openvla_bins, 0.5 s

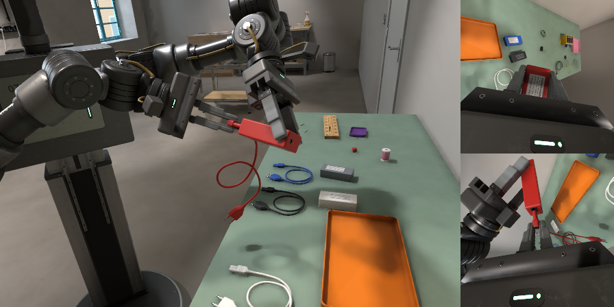R -2 -57 590, 94 31 15, -31 95 1, 11. L 94 -30 518, 21 90 -39, -60 -20 -77, 45. Camera 1355, -8 -90 -42

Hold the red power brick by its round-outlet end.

134 130 123 128 128 128 0 128 128 128 128 128 128 81
